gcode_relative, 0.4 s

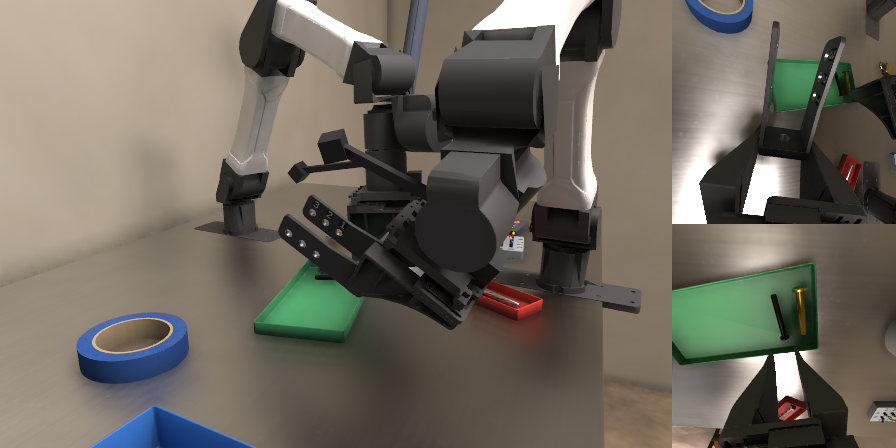R 194 41 901, 2 6 -100, -95 -32 -4, 27. L 375 149 948, -23 -57 -79, -97 4 25, 50. Camera 820 379 1135, -83 -50 -26, -51 86 -1

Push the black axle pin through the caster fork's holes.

T1 G91 G1 X0.7 Y-1.4 Z-4.1 A-0.2 B-0.2 C0.8 S26.9
T2 G91 G1 X0.0 Y0.0 Z0.0 A0.0 B0.0 C0.0 S39.6
